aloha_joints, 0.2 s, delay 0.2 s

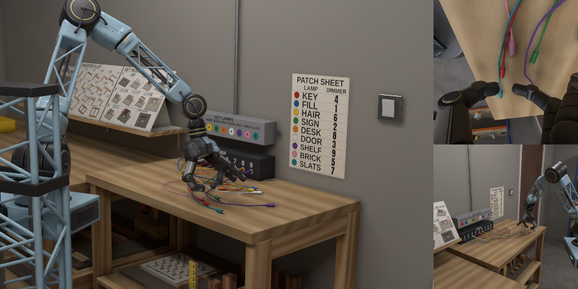R joints -17 29 -62 124 21 37 -22, 459 -353 57, -8 -23 -97, 82 -57 7, 22, tips 0 -24 158, 30 125 157, 0 22 160, -30 125 156. Torso joints 409. Base. Camera -1297 -1089 573, 91 37 -19, 38 -93 1
[-0.288, 0.514, -1.080, 2.164, 0.370, 0.651, -0.376, 0.15, 0.000, -0.024, 0.158, 0.030, 0.125, 0.157, 0.000, 0.022, 0.160, -0.030, 0.125, 0.156, 0.409, 0.000, 0.000, 0.000]

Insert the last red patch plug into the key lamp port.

[-0.286, 0.519, -1.075, 2.165, 0.370, 0.648, -0.377, 0.15, 0.000, -0.024, 0.158, 0.030, 0.125, 0.156, 0.000, 0.022, 0.160, -0.030, 0.125, 0.156, 0.409, 0.000, 0.000, 0.000]
